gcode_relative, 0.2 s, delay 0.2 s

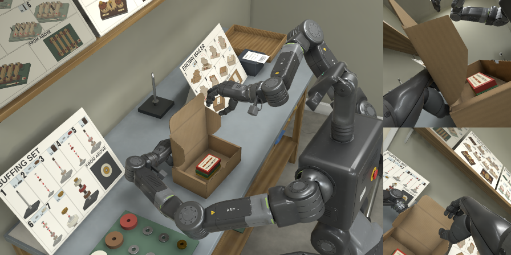R 435 66 307, 53 7 -85, 84 11 53, 34, tips 15 22 125, 21 72 125, 4 71 126, -12 72 122, -28 74 109. L 556 112 60, -20 -64 -74, -4 76 -65, 42, tips 15 -17 124, 21 -70 125, 4 -78 125, -12 -78 122, -28 -90 109. Base. Camera -193 1035 1177, 47 -61 -64, -82 -58 -4

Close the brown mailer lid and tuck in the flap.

T1 G91 G1 X0.4 Y0.2 Z-0.2 A0.0 B0.0 C0.0 S33.7
T2 G91 G1 X-1.2 Y-9.7 Z-0.9 A0.0 B0.0 C0.0 S28.9
T2 M100 (thumb) 0.0 -2.4 0.0
T2 M100 (index) -0.1 2.7 -0.1
T2 M100 (middle) 0.0 3.2 0.0
T2 M100 (ring) 0.0 3.2 0.0
